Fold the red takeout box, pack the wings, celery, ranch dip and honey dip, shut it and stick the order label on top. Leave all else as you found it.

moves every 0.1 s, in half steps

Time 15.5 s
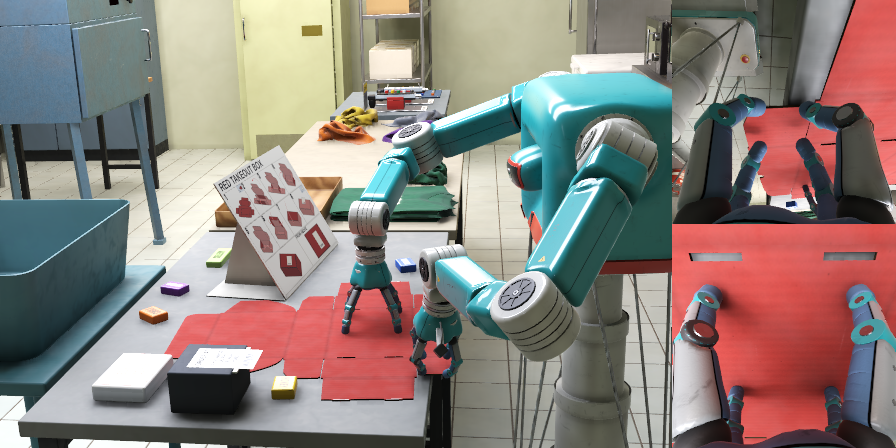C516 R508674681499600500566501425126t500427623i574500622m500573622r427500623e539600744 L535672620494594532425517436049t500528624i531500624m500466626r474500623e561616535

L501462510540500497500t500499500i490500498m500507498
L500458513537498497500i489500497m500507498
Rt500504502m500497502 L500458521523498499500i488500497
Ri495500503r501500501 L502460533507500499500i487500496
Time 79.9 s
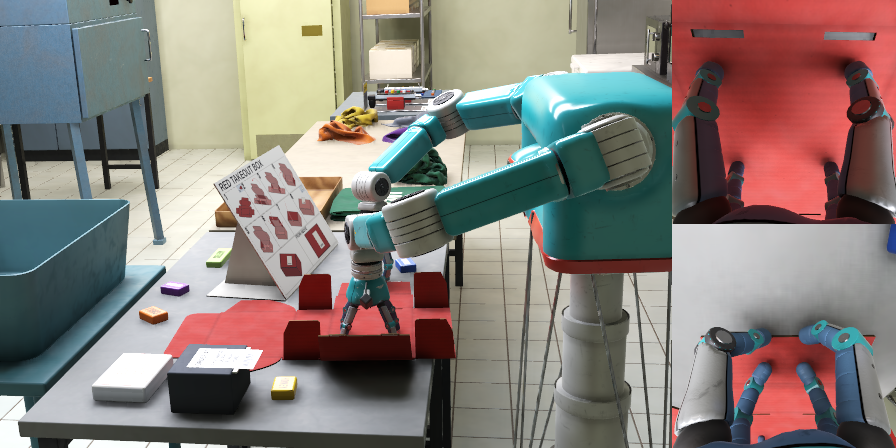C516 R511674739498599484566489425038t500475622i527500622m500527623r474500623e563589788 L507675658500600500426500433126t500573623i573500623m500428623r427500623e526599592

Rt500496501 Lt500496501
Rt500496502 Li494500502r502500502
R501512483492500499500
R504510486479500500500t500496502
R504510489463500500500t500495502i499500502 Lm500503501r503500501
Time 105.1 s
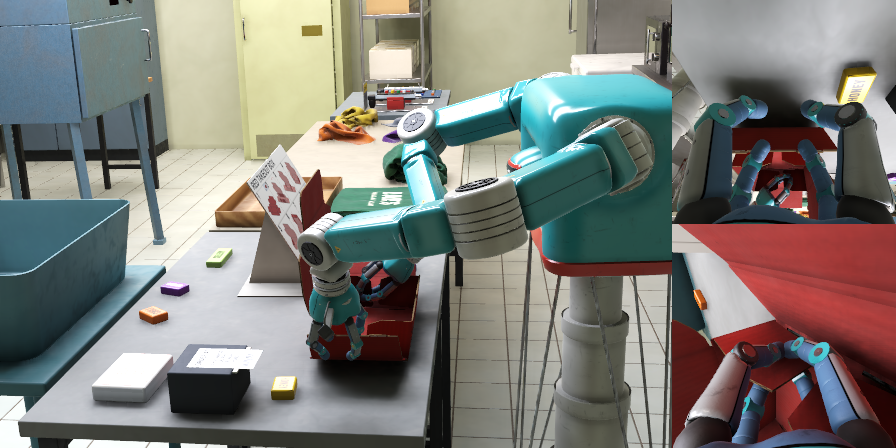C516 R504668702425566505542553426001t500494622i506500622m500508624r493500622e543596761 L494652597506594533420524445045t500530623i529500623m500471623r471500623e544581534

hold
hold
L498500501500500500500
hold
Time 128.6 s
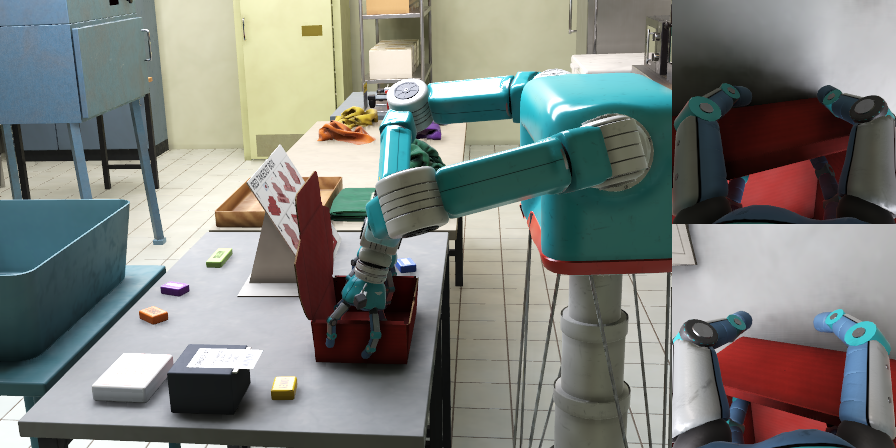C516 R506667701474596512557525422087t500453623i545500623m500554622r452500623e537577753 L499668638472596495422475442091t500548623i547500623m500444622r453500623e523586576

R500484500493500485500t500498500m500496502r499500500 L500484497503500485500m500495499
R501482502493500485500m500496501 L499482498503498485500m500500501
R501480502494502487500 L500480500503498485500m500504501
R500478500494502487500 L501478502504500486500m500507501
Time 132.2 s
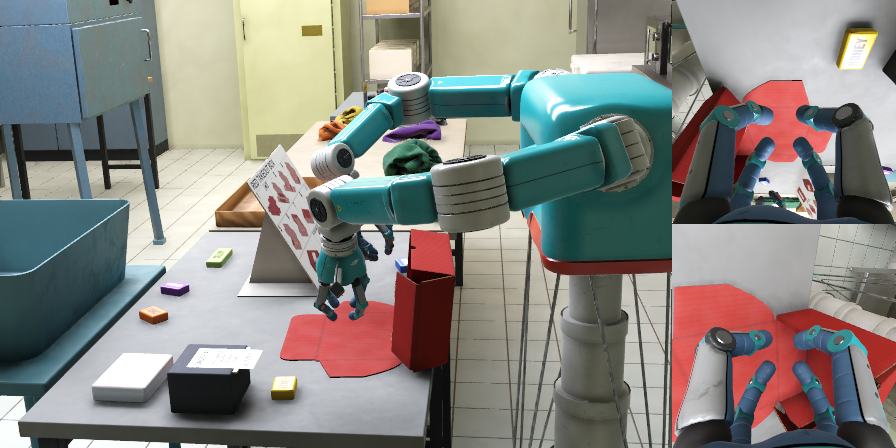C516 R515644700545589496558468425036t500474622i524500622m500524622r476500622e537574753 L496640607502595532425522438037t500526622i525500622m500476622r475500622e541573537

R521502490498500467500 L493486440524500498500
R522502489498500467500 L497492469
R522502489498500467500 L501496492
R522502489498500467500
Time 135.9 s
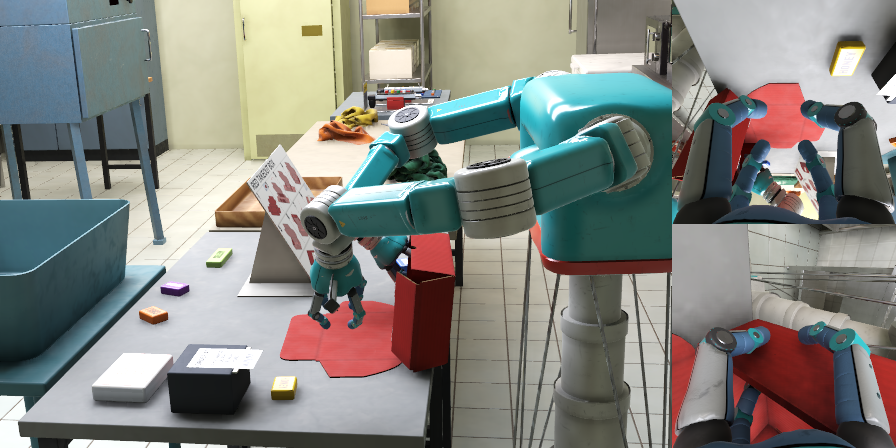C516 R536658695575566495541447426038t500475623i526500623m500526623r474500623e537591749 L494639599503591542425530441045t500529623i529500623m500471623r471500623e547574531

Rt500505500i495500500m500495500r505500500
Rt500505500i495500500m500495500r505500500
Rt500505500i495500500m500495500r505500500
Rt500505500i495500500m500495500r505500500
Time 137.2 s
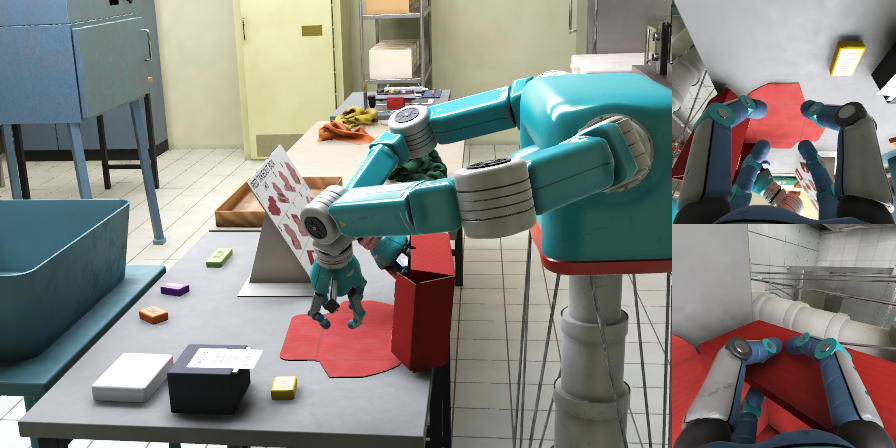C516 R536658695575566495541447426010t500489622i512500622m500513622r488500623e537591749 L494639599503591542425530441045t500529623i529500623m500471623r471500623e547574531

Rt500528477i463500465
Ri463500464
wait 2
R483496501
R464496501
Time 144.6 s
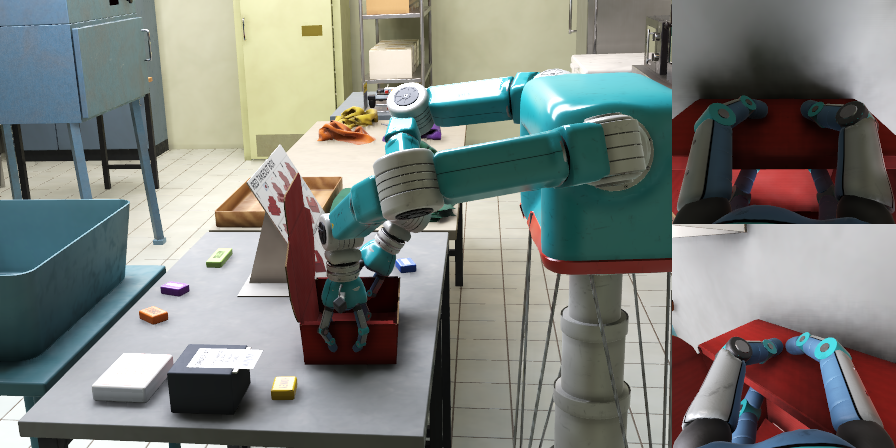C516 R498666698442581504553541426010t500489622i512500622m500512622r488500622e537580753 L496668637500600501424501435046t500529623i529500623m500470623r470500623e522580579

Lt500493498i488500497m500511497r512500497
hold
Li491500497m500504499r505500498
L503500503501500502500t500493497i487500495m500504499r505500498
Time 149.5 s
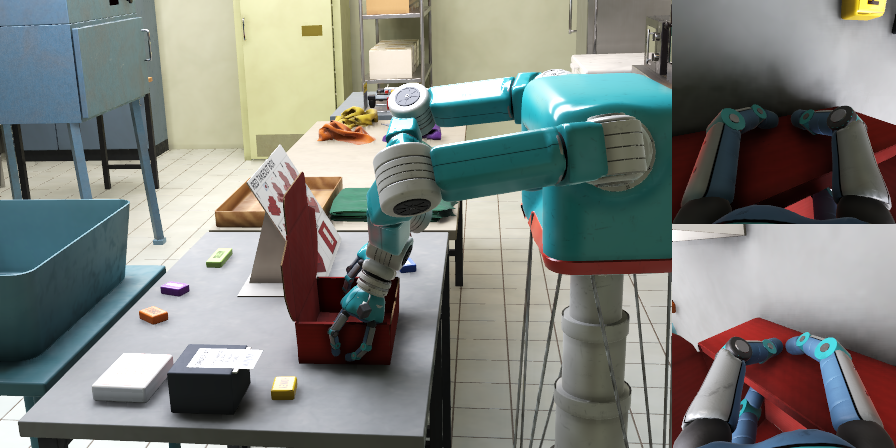C516 R499666698441581505552542425010t500489622i512500622m500512622r488500622e537580753 L495673635458590489431460440017t500518620i516500620m500488618r488500618e522580585

Ri463501463r538501460 Lt500497499
Ri462501463r538501460
Ri462501463r538501460
Ri462501463r538501460
Ri462501463r538501460 L501534502t500498499i495500499
Ri462501463r538501460 L501526502t500499500i499500500r501500500
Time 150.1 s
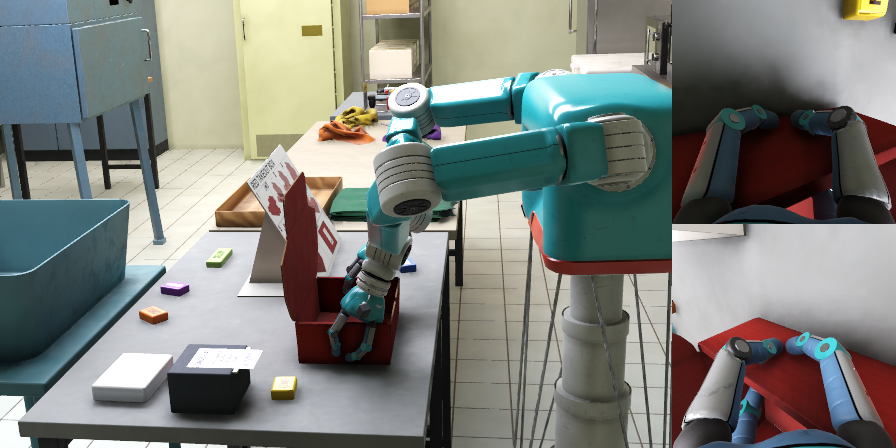C516 R499666698441581505551542425010t500489622i512500622m500512622r488500622e537580753 L495673635458590488431460440016t500518620i516500620m500488618r489500618e521580585

Ri462501463r538501460 L501518502t500501500i501500500m500499500r499500500
Ri462501463r538501460 L501510502t500502500i502500500m500497500r497500500
Ri462501463r538501460 L501502502t500504500i503500500m500496501r496500501
Ri462501463r538501460 L502496499504500505500t500505500i504500500m500494501r494500501
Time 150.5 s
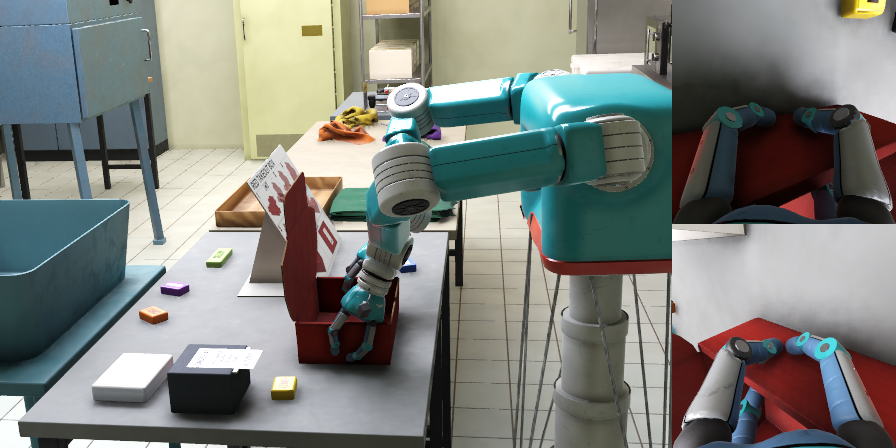C516 R498666698441581504552541425010t500489622i512500622m500512622r488500622e537580753 L495672635458590490431461440023t500522621i520500621m500486618r486500619e521579584

Ri462501463r538501460 L502490499504500499500t500516501i516500501m500482503r481500503
Ri462501463r538501460 L500486500503500495500t500525502i529500501m500473504r472500504
Ri462501463r538501460 L499486498502498490500t500523502i535500500m500472504r471500504
Ri462501463r538501460 L499488498502498487500t500514501i521500501m500479502r479500502
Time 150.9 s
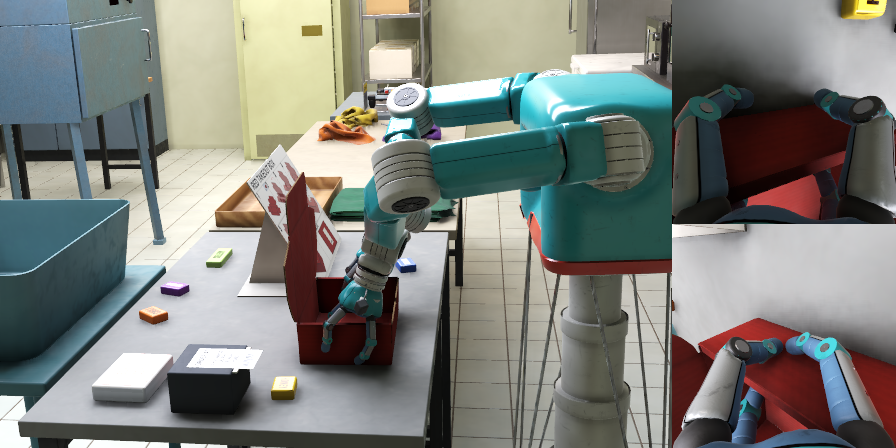C516 R498666697441581504552541425010t500489622i512500622m500512622r488500622e537580753 L495670635463593492429466438073t500546623i549500622m500459623r459500623e522578582

Ri462501463r538501460 L500488500504498486500i506500500
Ri462501463r538501460 L502488499504498486500i498500501
Ri462501463r538501460 L499488498504498486500i497500501
Ri462501463r538501460 L499490498502500490500
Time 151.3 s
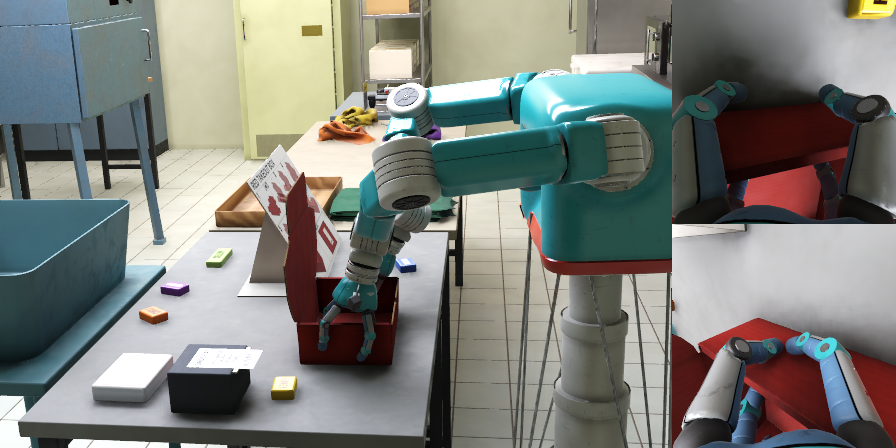C516 R498666697441581504552541425010t500489622i512500622m500512622r488500622e537580753 L495668635473596494427475436084t500549623i550500623m500452623r452500623e522576580

Ri462501463r538501459 Lm500499500r499500500e500492500
Ri462501463r538501459 L503498500i499500500
Ri462501463r538501459
Ri462501463r538501459
Rt500524483i464501465m500463466r537501462
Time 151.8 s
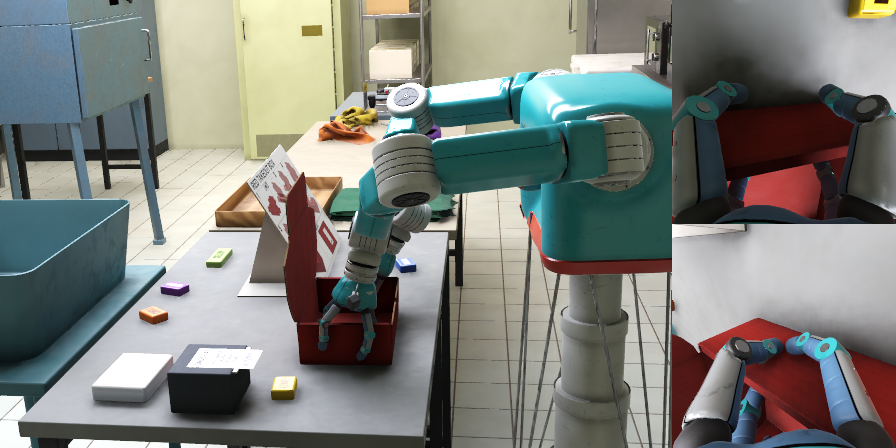C516 R498666697441581504552541425010t500489622i512500622m500512622r488500622e537580753 L495668635474596494426476437084t500549623i549500623m500451623r451500623e522575580

Rt500512493i479501486m500479487r522501485 L500486500501498492500
Rt500499500i500500501m500500501r500500501 L499466498505498478500
Rt500498500i502500500m500502500r498500500 L499450498508498475500
Rt500498500i503500500m500503500r498500500 L500444500506500479500
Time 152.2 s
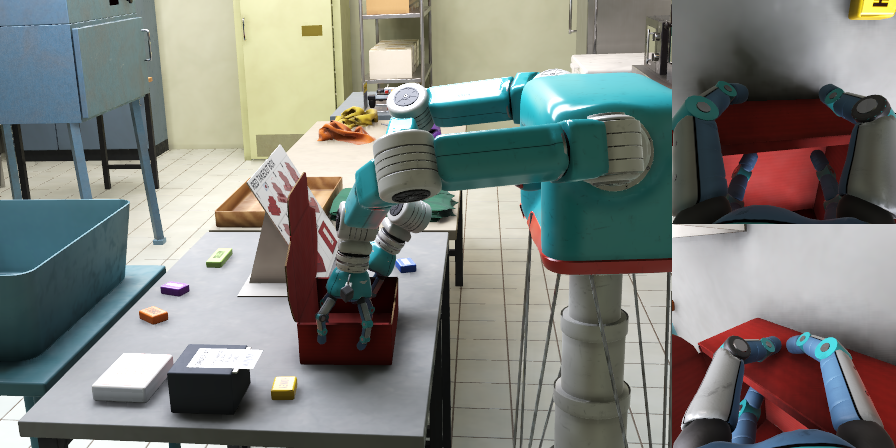C516 R498666697441581504552541425014t500487623i513500623m500514623r486500623e537580753 L495662635486599497425487435084t500549623i549500623m500451623r451500623e522572578

Rt500497499i504500499m500503499r497500499 L504440499503500485500
Rt500491500i509500500m500509500r491500500 L512438495502500487500
R500490500503500492500t500480500i520500500m500520500r481500500 L534446484504500489500e508464472
R499476498509502477500t500474500i524500501m500528499r475500500 L560456472504500489500
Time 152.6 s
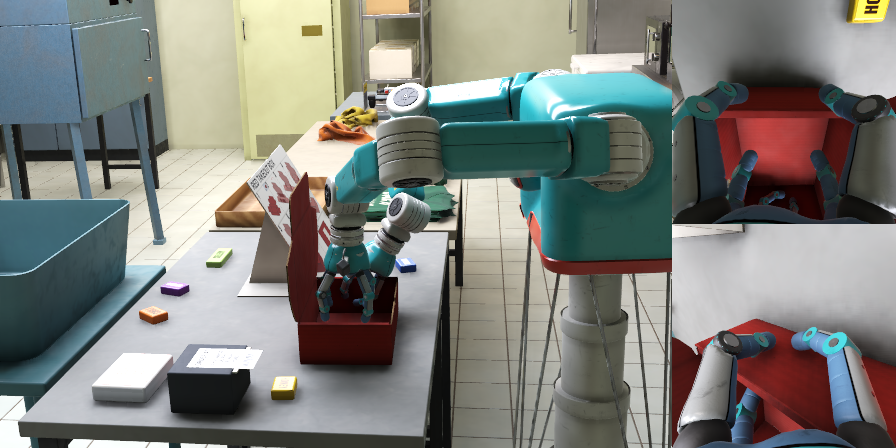C516 R498666698444582505553541426032t500477623i522500622m500522623r478500623e537579752 L498650634497600499424497435084t500549623i549500623m500451623r451500623e523565573

R495466497512502468500t500478500i523500501m500523500r478500500 L557470475501500492500
R496466495513502466500t500488500m500513500 L526486488
R497462500506502464500r493500500
R497450503494504463500i503500500
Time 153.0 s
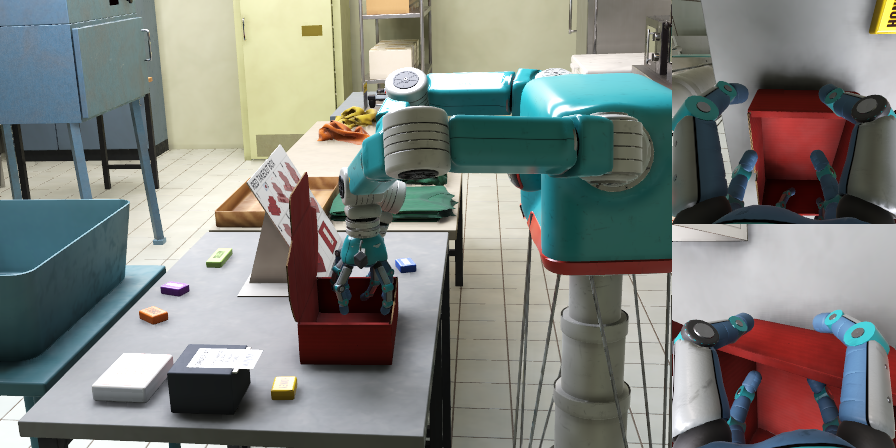C516 R498660697463592512561533428073t500456623i543500623m500543623r458500623e535570748 L506646630500600500424500435084t500549623i549500623m500451623r451500623e525562568

R504444505489504462500 L503498500
R515442505486502462500
R536448511487502466500
R562458518489500475500
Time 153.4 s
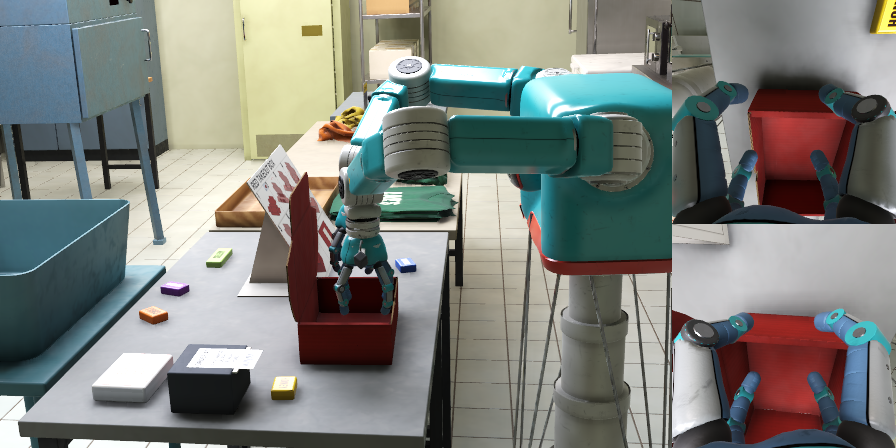C516 R502648698493600503565507424074t500456623i544500623m500544623r456500623e537564754 L506646630500600499424500435084t500549623i549500623m500451623r451500623e525562568

R558472516493500485500
R528488508498500494500
hold
hold
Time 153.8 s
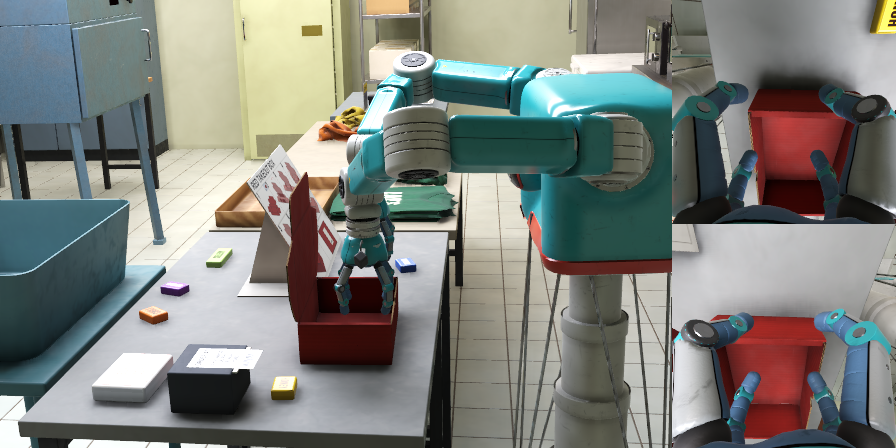C516 R509644700500600500566500424074t500456623i544500623m500544623r456500623e540563760 L506646630500600499424500435084t500549623i549500623m500451623r451500623e525562568

hold
hold
hold
R503498500
hold
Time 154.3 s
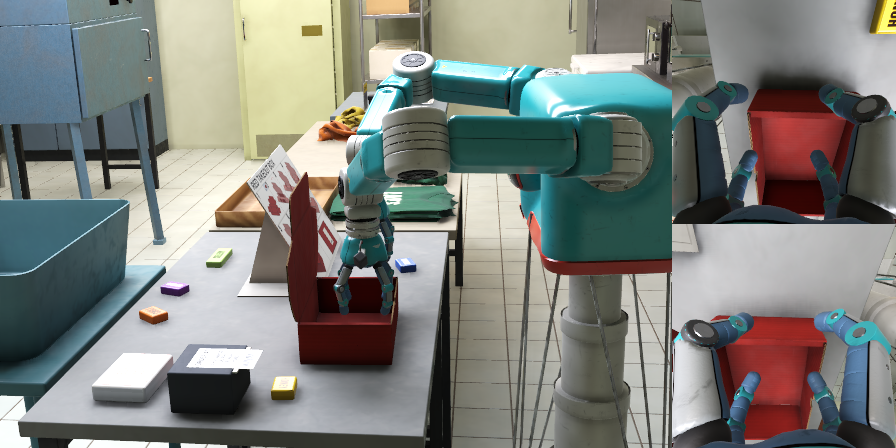C516 R509645700500600500565500424074t500456623i544500623m500544623r456500623e540563760 L506646630500600499424500435084t500549623i549500623m500451623r451500623e525562568

hold
hold
Lt500505500i504500500m500495500r495500500
Lt500521499i520500499m500479499r479500499
Lt500541489i541500489m500459489r459500489
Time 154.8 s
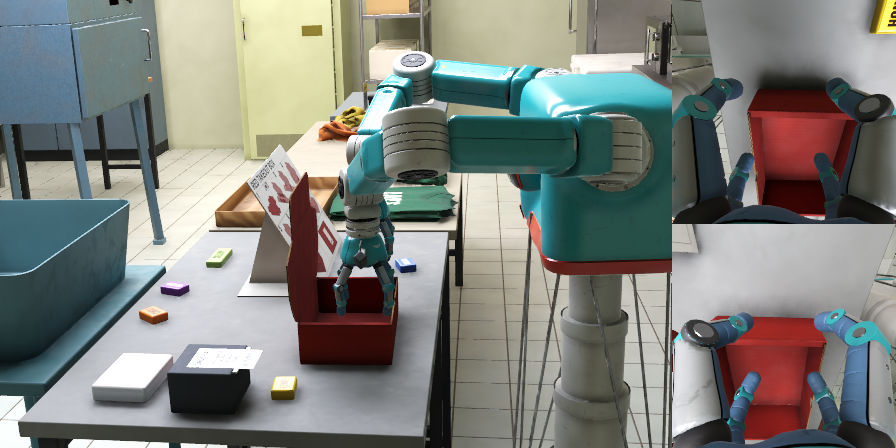C516 R509645700500600500565500424074t500456623i544500623m500544623r456500623e540563760 L506646630500600499424500435109t500562623i561500623m500439624r439500624e525562568

Lt500547478i548500478m500455481r455500481
Lt500533479i536500477m500463476r463500476
Lt500518484i520500482
hold
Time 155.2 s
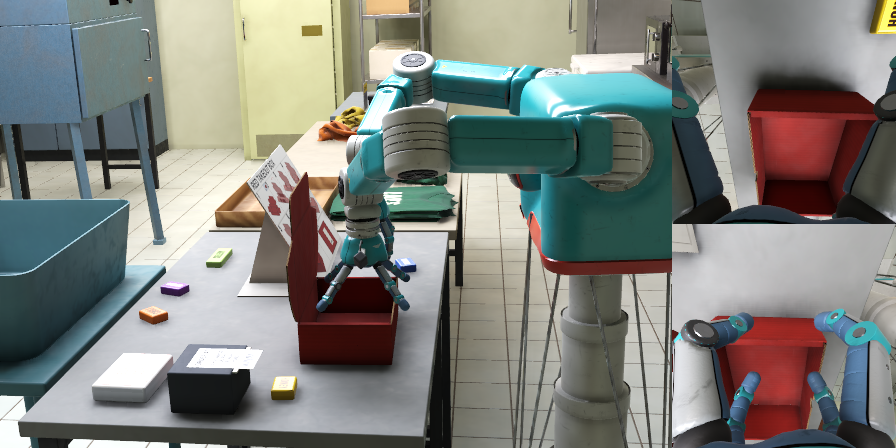C516 R509645700500600500565500424074t500456623i544500623m500544623r456500623e540563760 L506646630500600499424500435126t500602602i602500603m500398603r398500603e525562568

Li503500496
Lt500501498i502500497m500499498r500500501
L495496473500496500500t500493505i494500505m500507506r510500508
L487494429500490500500t500488510i492500507m500510508r511500509
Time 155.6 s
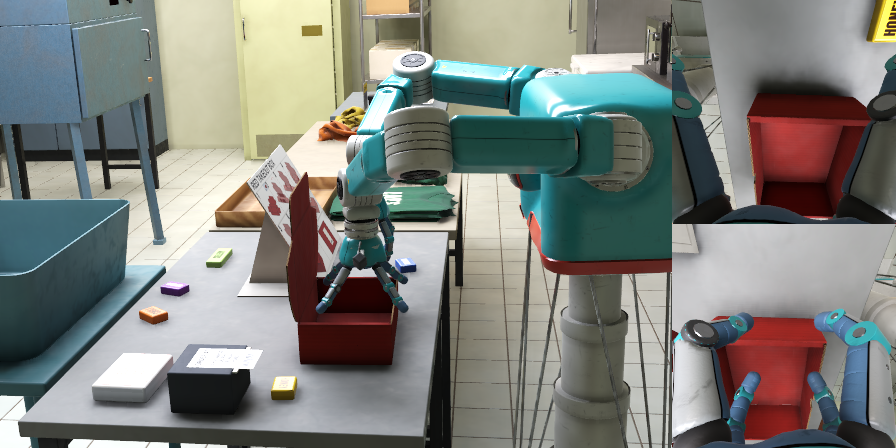C516 R509645701500600500565500424074t500456623i544500623m500544623r456500623e540563760 L505646626500600499426500433126t500597608i598500607m500402607r403500607e525562566

R503496497 L479494402500486500500t500493505i493500505m500507505r505500504
L477494396500486500500i498500501m500502501r501500501e534488429
L474492399500486500500t500502496i501500498m500499498
L471492401501486502500t500501497i509500491m500491491
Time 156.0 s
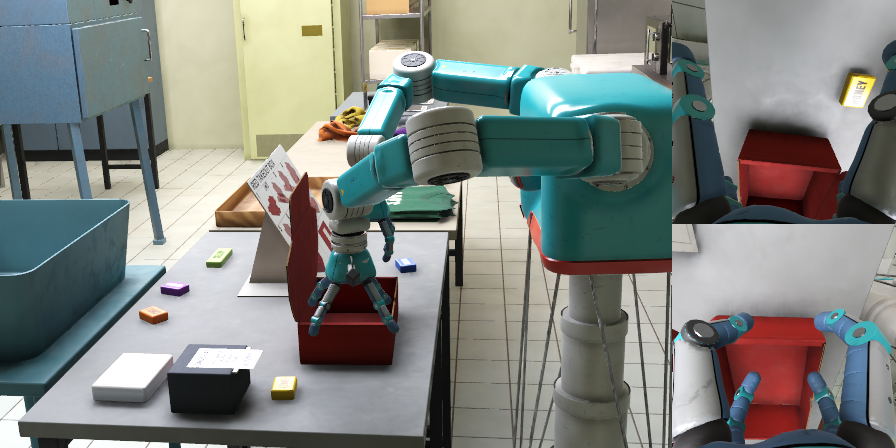C516 R509645700500600500565500424074t500456623i544500623m500544623r456500623e540563760 L499645604500600500433500425126t500593609i591500613m500410613r407500610e533560550

L471494401500486500500t500504497i513500487m500487487
L470492400500486500500t500495504i502500498m500497498r511500507
L468492401498486501500t500498501i507500493m500493493r501500500e530494464
L467492402498486501500t500498501i497500502m500504502r498500499
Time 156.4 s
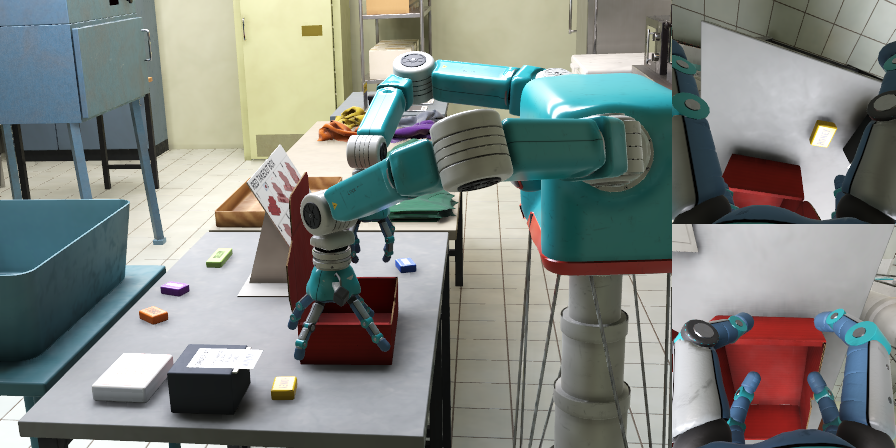C516 R509645700500600500565500424074t500456623i544500623m500544623r456500623e540563760 L492644582500600500442500419126t500591610i596500609m500403608r411500613e540560540

L465492404500486500500i498500500m500503501r495500496
L465494404500486500500t500492505m500503503r512500507
L464494402500486500500t500501500i508500492m500492492r499500499
L462494403498486501500i502500497m500498497r497500498
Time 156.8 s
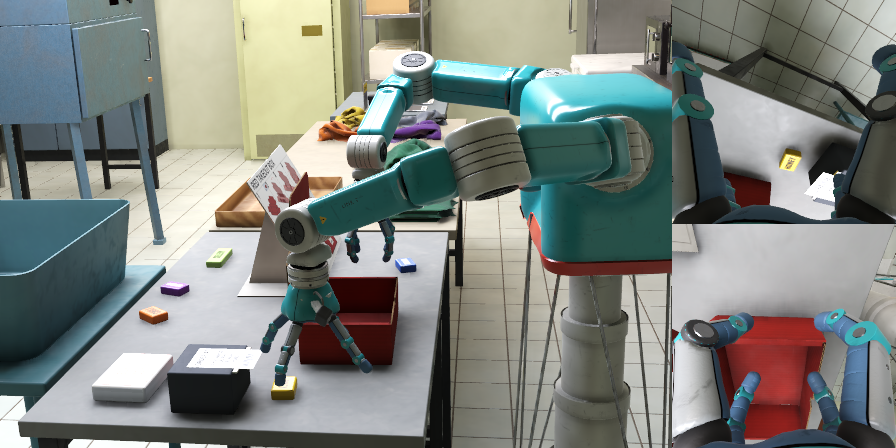C516 R509645700500600500565500424074t500456623i544500623m500544623r456500623e540563760 L483643560501600500451500413126t500590612i593500611m500405610r412500614e545561534

L474496430498490501500i502500497m500500498e500506497
L491496471i500500499m500502500
Lm500499498
Li502500497m500498497
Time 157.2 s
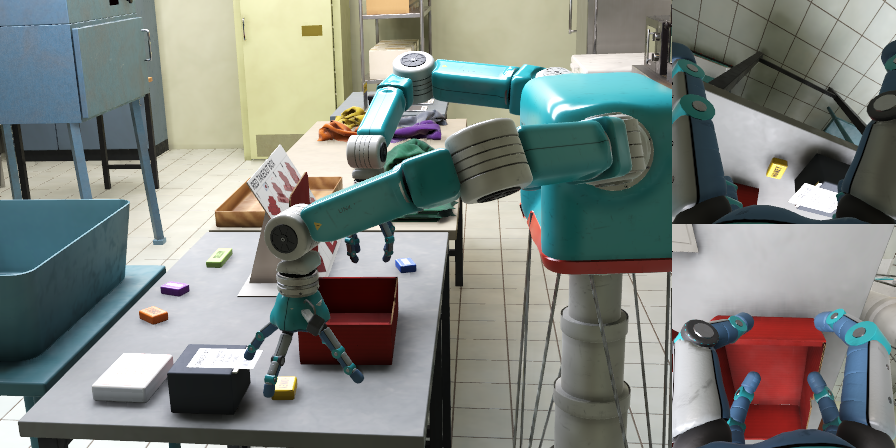C516 R509645700500600500565500424074t500456623i544500623m500544623r456500623e540563759 L481643554500600500454500411126t500593610i590500613m500410614r407500610e545562534

Li514500486m500497496
Lm500497496 B501500498
Lt500492505i503500498m500496496r512500507 B505500489
Lt500500499i506500494m500486487r500500499 B511500475
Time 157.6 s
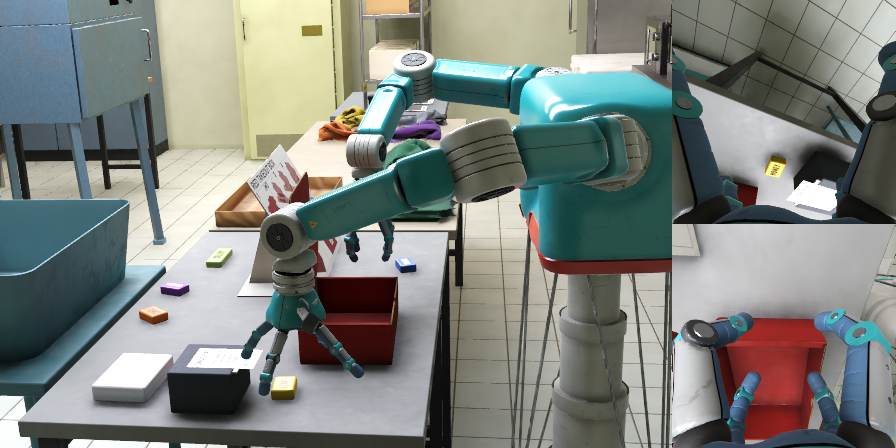C516 R509644702500600500564500423074t500456623i544500623m500544623r456500623e540563760 L478643556500600500452500412126t500589612i598500607m500410614r412500613e543562535

Li496500503m500494494r498500498 B518499460
R498500504 L497500503t500504497i495500503m500499498r494500496 B523498448
L495500504t500494504i497500503m500501501r509500506 B528496440
Lt500484509i488500509m500511508r524500512 B531494438
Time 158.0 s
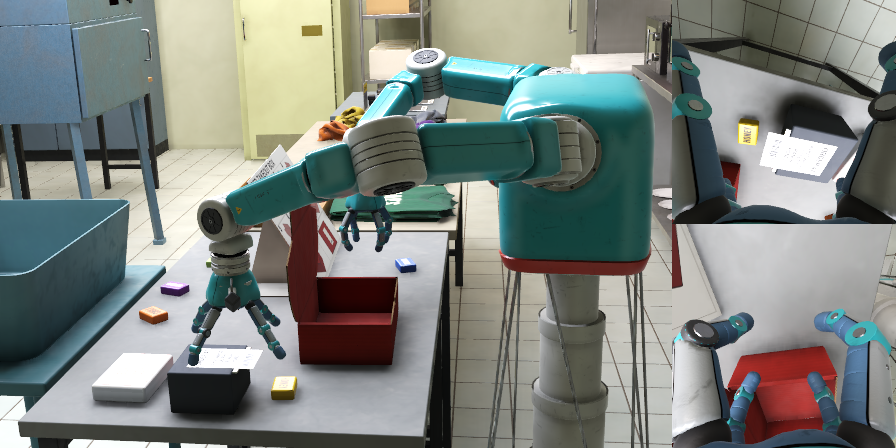C516 R508644719500600500551500414074t500456623i544500623m500544623r456500623e548563772 L454643579500600500439500421126t500591610i593500612m500407612r410500612e513562549

Lt500475512i475500514m500524514r540500515 B533492443
Lt500507495i507500493m500493493r490500493 B533490450
Li509500492m500490491r478500488 B531488456
Lt500512495i506500495m500491493r480500492 B529486463
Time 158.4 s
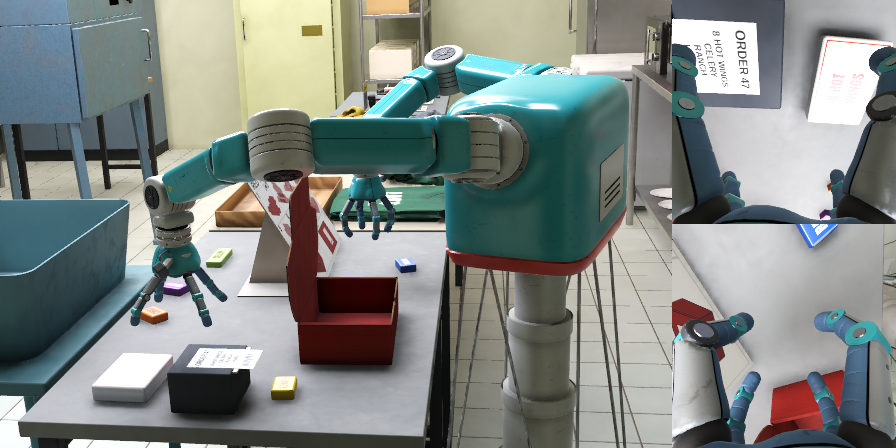C516 R510645744500600500528500404074t500456623i544500623m500544623r456500623e561563784 L422643623500600499421500439126t500589612i591500612m500413616r414500615e476562575

Lt500501500i499500499m500498496r494500496 B525484472
Lt500503498i503500497m500494494r495500496 B520483483
R502496496 L503496495i505500496r495500496 B515481496
B509480511
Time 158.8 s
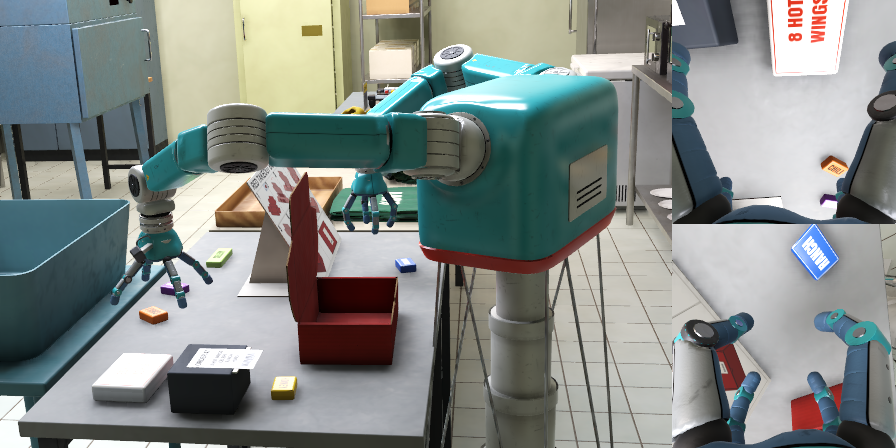C516 R511645754500600500519500402074t500456623i544500623m500544623r456500623e567563790 L413643642500600499416500446126t500592611i591500611m500410612r409500611e459562592

Lt500501499i502500499
Lm500499499
hold
L501498504
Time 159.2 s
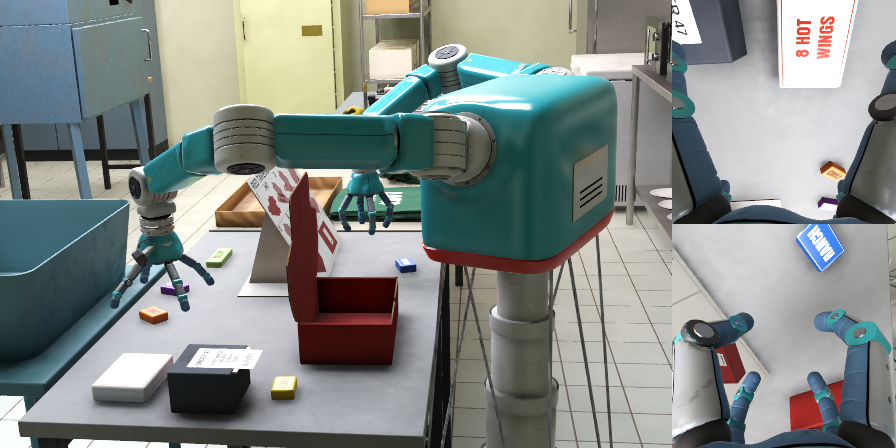C516 R509645752500600500522500402074t500456623i544500623m500544623r456500623e563563790 L414643637500600499417500444126t500593610i593500610m500407610r408500610e461562589

hold
hold
hold
hold
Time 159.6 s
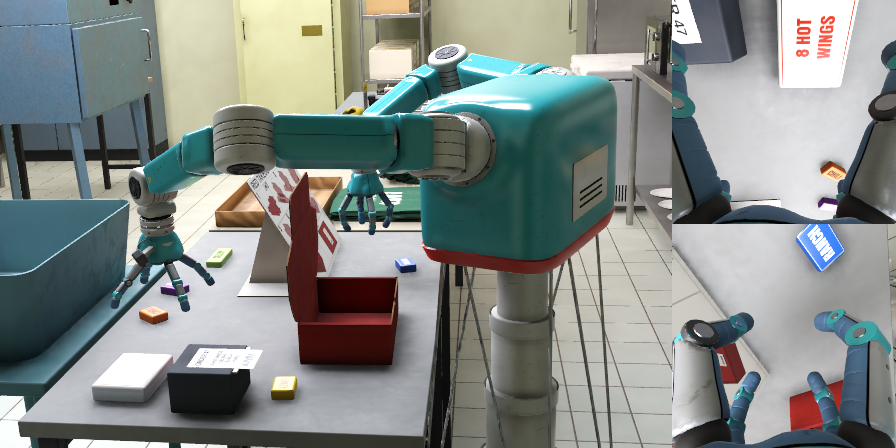C516 R509645752500600500522500402074t500456623i544500623m500544623r456500623e563563790 L414643636500600499417500444126t500593610i593500610m500407610r408500610e461562589

hold
L477520467501500504500 B500500500
L454542437502500509500
L455552423503500510500
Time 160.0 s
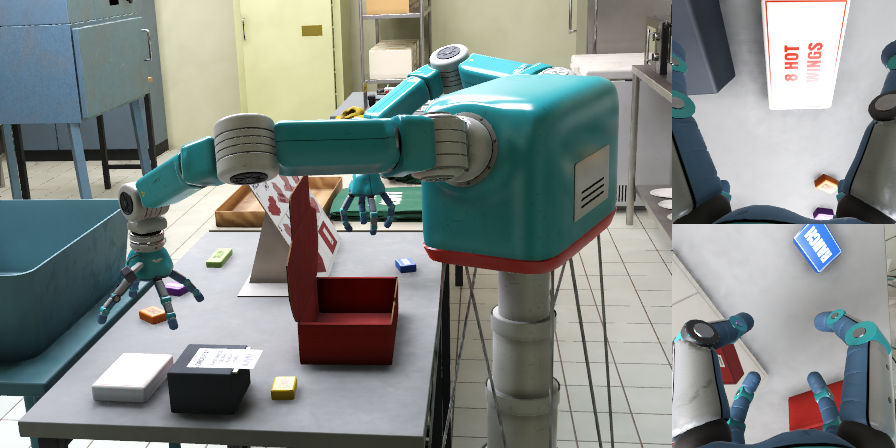C516 R510645752500600500522500402074t500456623i544500623m500544623r456500623e564563789 L410648630497600500417498444126t500593610i593500610m500407610r408500610e462565587

L458552426502500512500
L475532455
L494506484501500504500
hold
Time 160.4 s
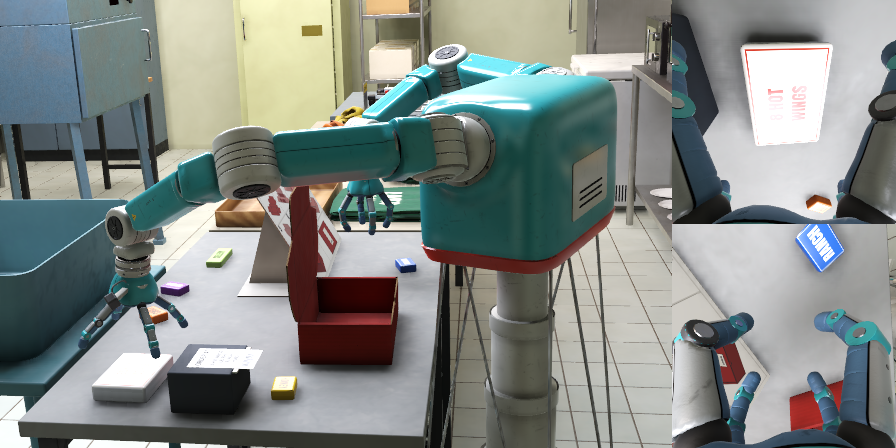C516 R509645752500600500522500402074t500456623i544500623m500544623r456500623e564563790 L403656620491600501417494444126t500593610i593500610m500407610r408500610e462570584

hold
R499498498
hold
hold
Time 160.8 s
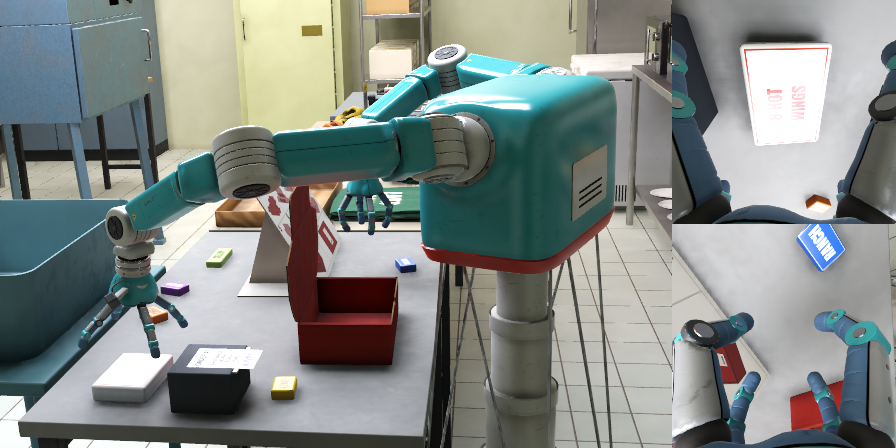C516 R508645752500600500522500402074t500456623i544500623m500544623r456500623e563563790 L403656620491600501417494444126t500593610i593500610m500407610r408500610e462570584

hold
L501496502
hold
hold
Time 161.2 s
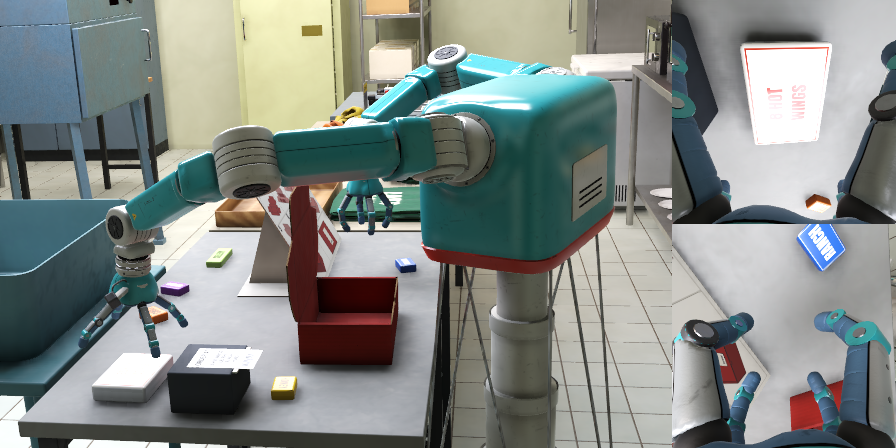C516 R508645752500600500522500402074t500456623i544500623m500544623r456500623e563563790 L403656620491600501417494444126t500593610i593500610m500407610r408500610e462570584

R503496500 L501498502
L498514501
R503498500 L493546501e493526522
R502498499 L492562499
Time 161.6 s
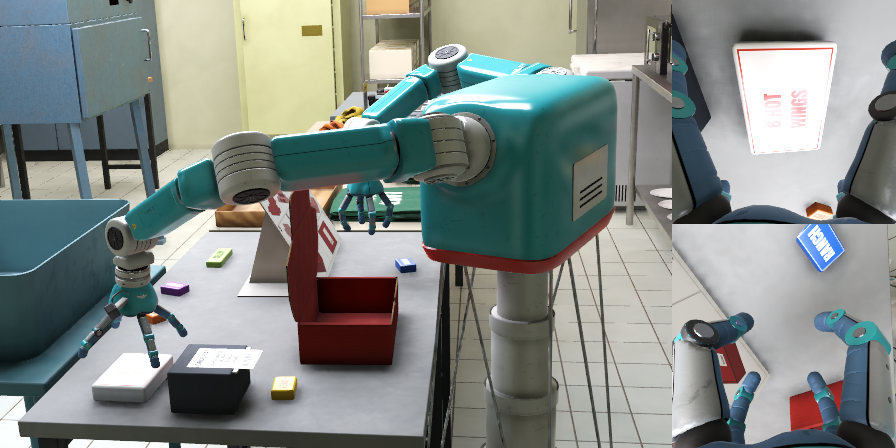C516 R509644752500600500522500402074t500456623i544500623m500544623r456500623e563563790 L402660620491600501417494444126t500593610i593500610m500407610r408500610e461573586

L494556500
L497546500
L497540500
L497528500
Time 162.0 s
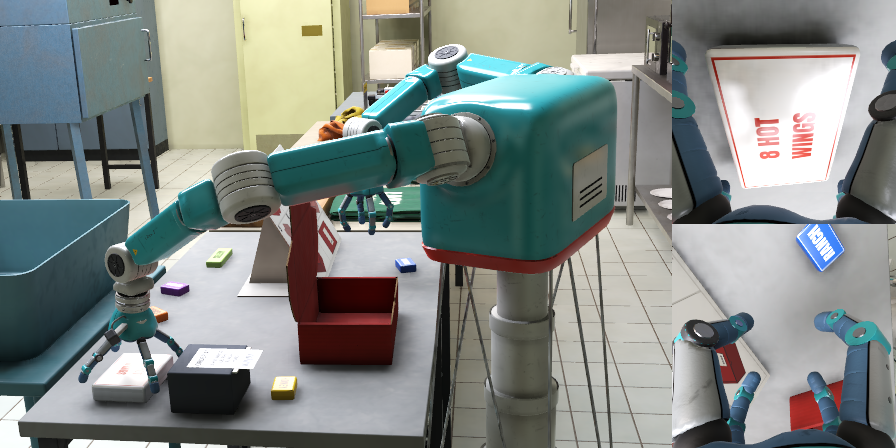C516 R509645752500600500522500402074t500456623i544500623m500544623r456500623e563563790 L401673620492600501417494444126t500593610i593500610m500407610r408500610e460581591

L500512500
hold
hold
hold
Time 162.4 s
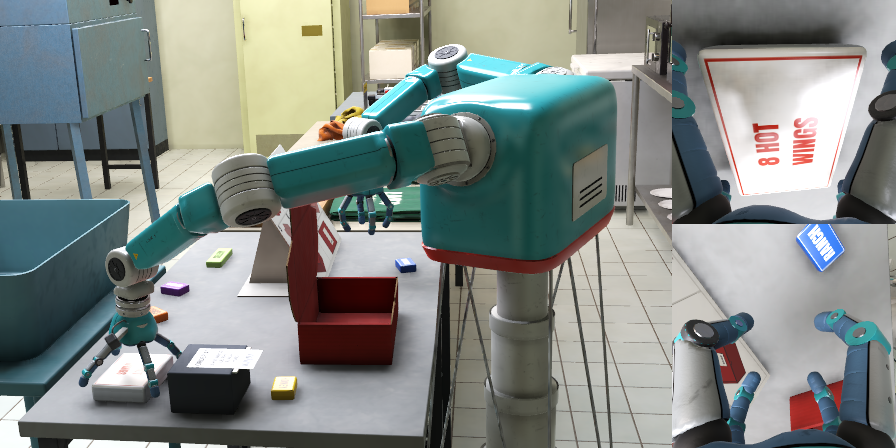C516 R509644752500600500522500402074t500456623i544500623m500544623r456500623e563563790 L401674620491600501417494444126t500593610i593500610m500407610r408500610e460582591

hold
hold
L500496497
hold
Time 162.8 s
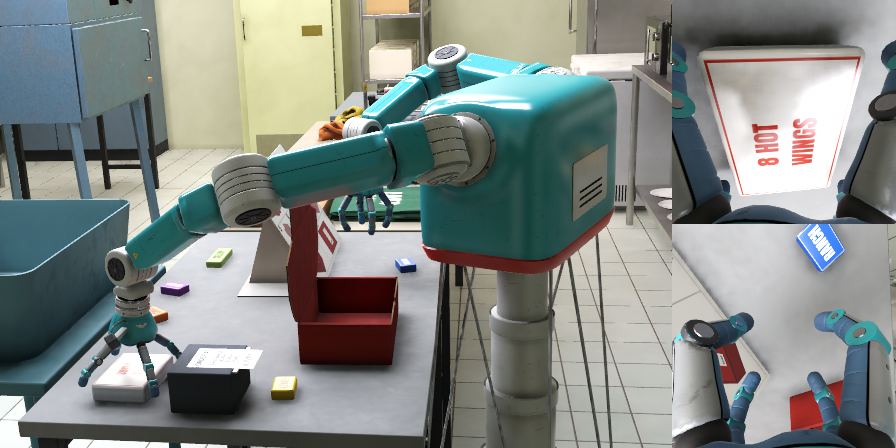C516 R509645752500600500522500402074t500456623i544500623m500544623r456500623e563563790 L401674620491600501417493444126t500593610i593500610m500407610r408500610e460582591

L502496499
hold
hold
Lt500495504i495500502m500505503r505500503
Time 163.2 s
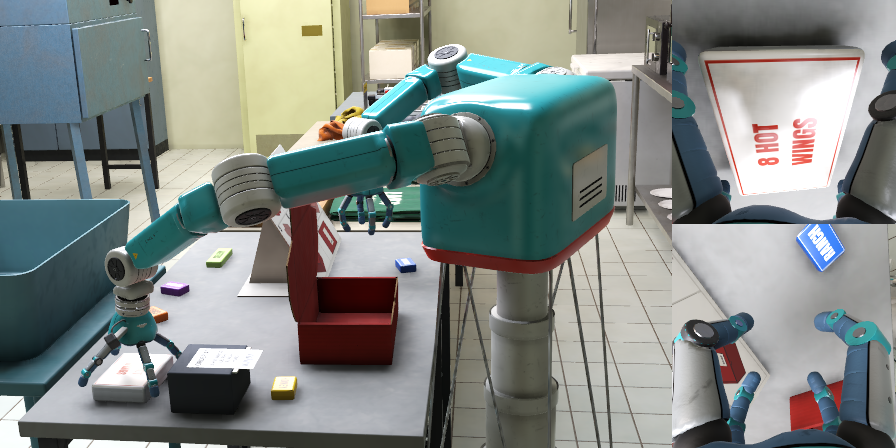C516 R509645752500600500522500402074t500456623i544500623m500544623r456500623e563563790 L401674620491600501417493444126t500593610i593500610m500407610r408500610e460582591

hold
Lt500495504i495500503m500505504r505500504
Lt500495504i495500504m500505504r505500504
Lt500495504i495500504m500505504r505500504
